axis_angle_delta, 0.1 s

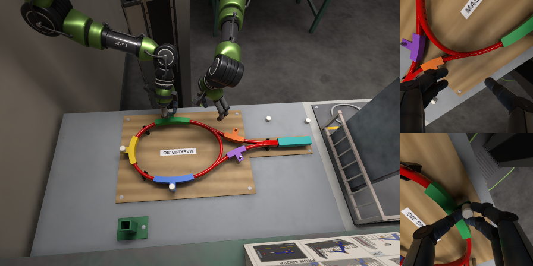R 240 -80 64, 3 9 -100, -76 65 4, 5, tips 0 -13 144, 12 15 146, -12 2 144. L 326 60 115, 16 8 -98, -91 -36 -18, 63, tips 0 41 145, 12 -39 147, -12 -39 147. Base. Camera 730 -178 825, -42 19 -89, 38 92 2

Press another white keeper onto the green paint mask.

right position: -0.1 0.1 0.3; rotation: 0.58 -0.80 -0.18 0.2; gripper: 0.0; thumb: 0.0 -0.1 0.0; index: 0.0 -0.1 0.0; middle: 0.0 -0.1 0.0
left position: 0.6 2.3 -0.5; rotation: -0.26 0.05 0.96 5.2; gripper: 5.3; thumb: 0.0 -0.5 0.1; index: 0.0 0.5 0.0; middle: 0.0 0.5 0.0
base: 0.0 0.0 0.0
